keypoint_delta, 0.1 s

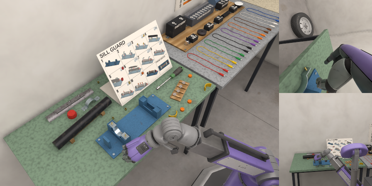R -56 842 409, -43 81 40, -69 -1 -72, 23, tips 15 18 122, 15 77 123, 6 36 87, -9 31 78, -18 32 70. Base. Camera 929, -2 75 66, 100 2 0

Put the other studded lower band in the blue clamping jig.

R500517500t500500500i500500500m500500499r500500499l500500500 B500500500
